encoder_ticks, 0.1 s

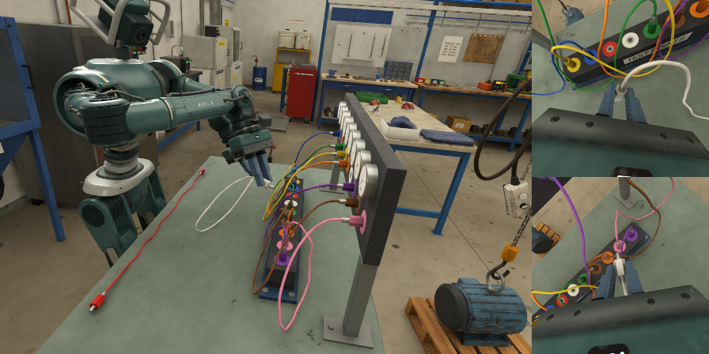R joints 100 49 -93 103 67 -91 84, 546 -278 229, 43 -28 -86, -52 -86 3, 19. L joints 82 10 -91 103 44 -90 58, 485 -42 138, 60 -3 -80, -46 -83 -32, 19. Torso joints 479. Base. Camera 633 -965 562, -11 90 -42, 99 15 7
3185,2605,987,3221,2805,1010,3000,19,2977,2165,1015,3222,2553,1025,2711,19,479,0,0,2048

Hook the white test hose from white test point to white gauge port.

3198,2570,1005,3145,2821,1071,2866,0,2955,2095,1014,3116,2450,1066,2807,0,479,0,0,2048
